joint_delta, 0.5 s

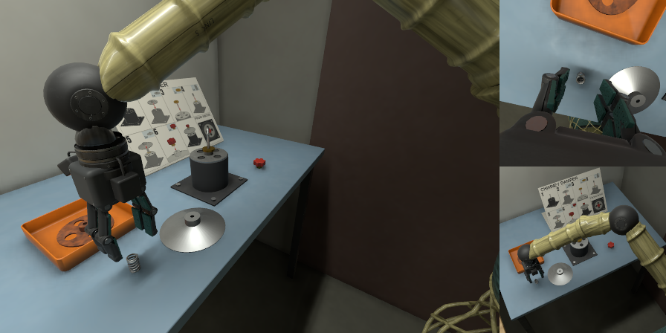R joints 125 5 37 83 140 57 65, 826 28 82, -1 -1 -100, -36 -93 1, 56. Torso joints 559. Camera 570 289 375, 15 -88 -45, -98 -18 3

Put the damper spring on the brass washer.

R498497501500499495503500
